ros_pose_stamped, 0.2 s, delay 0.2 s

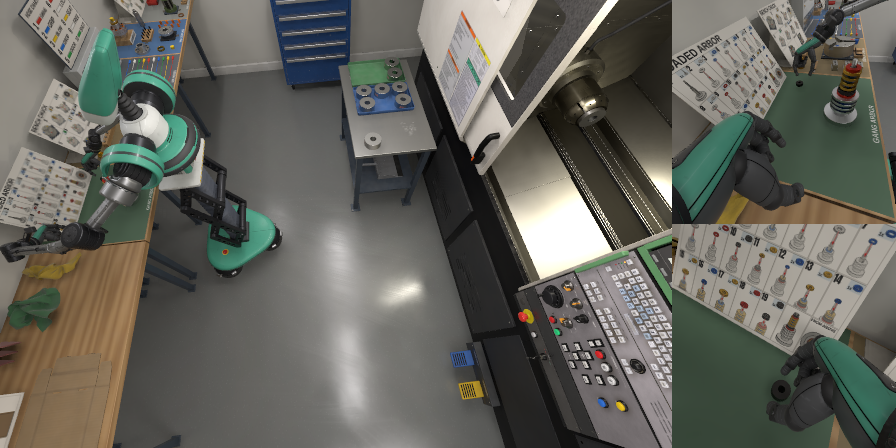R 565 -174 67, -6 36 -93, 99 15 -1, 24, tips 15 20 124, 15 74 126, 6 43 74, -10 40 66, -21 39 59. L 497 273 201, -41 -28 -87, -57 82 1, 35, tips 15 -13 125, 15 -81 125, 7 -44 74, -10 -41 66, -21 -39 60. Base. Camera -684 943 1361, -4 -43 -90, -99 13 -2
right_pose: {position: {x: 0.5652, y: -0.1743, z: 0.0671}, orientation: {x: -0.641, y: -0.745, z: -0.119, w: 0.142}}
right_gripper: {position: 0.0239}
right_thumb: {thumb_x: 0.0152, thumb_y: 0.0198, thumb_z: 0.1243}
right_index: {index_x: 0.0151, index_y: 0.0740, index_z: 0.1255}
right_middle: {middle_x: 0.0059, middle_y: 0.0432, middle_z: 0.0740}
right_ring: {ring_x: -0.0096, ring_y: 0.0401, ring_z: 0.0656}
right_little: {little_x: -0.0211, little_y: 0.0390, little_z: 0.0594}
left_pose: {position: {x: 0.4975, y: 0.2727, z: 0.2014}, orientation: {x: 0.290, y: -0.922, z: 0.072, w: 0.247}}
left_gripper: {position: 0.0345}
left_thumb: {thumb_x: 0.0155, thumb_y: -0.0127, thumb_z: 0.1245}
left_index: {index_x: 0.0152, index_y: -0.0806, index_z: 0.1254}
left_middle: {middle_x: 0.0067, middle_y: -0.0439, middle_z: 0.0739}
left_ring: {ring_x: -0.0098, ring_y: -0.0406, ring_z: 0.0659}
left_little: {little_x: -0.0210, little_y: -0.0388, little_z: 0.0599}
base: {forward: 0.0000, left: 0.0000, turn_left: 0.000}

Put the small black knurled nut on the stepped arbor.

right_pose: {position: {x: 0.5734, y: -0.1795, z: 0.0577}, orientation: {x: -0.632, y: -0.754, z: -0.117, w: 0.136}}
right_gripper: {position: 0.0241}
right_thumb: {thumb_x: 0.0145, thumb_y: 0.0188, thumb_z: 0.1244}
right_index: {index_x: 0.0149, index_y: 0.0735, index_z: 0.1255}
right_middle: {middle_x: 0.0058, middle_y: 0.0433, middle_z: 0.0742}
right_ring: {ring_x: -0.0097, ring_y: 0.0401, ring_z: 0.0656}
right_little: {little_x: -0.0210, little_y: 0.0389, little_z: 0.0590}
left_pose: {position: {x: 0.4969, y: 0.2726, z: 0.2017}, orientation: {x: 0.290, y: -0.922, z: 0.073, w: 0.247}}
left_gripper: {position: 0.0343}
left_thumb: {thumb_x: 0.0155, thumb_y: -0.0129, thumb_z: 0.1245}
left_index: {index_x: 0.0150, index_y: -0.0809, index_z: 0.1254}
left_middle: {middle_x: 0.0067, middle_y: -0.0439, middle_z: 0.0740}
left_ring: {ring_x: -0.0099, ring_y: -0.0406, ring_z: 0.0659}
left_little: {little_x: -0.0208, little_y: -0.0387, little_z: 0.0600}
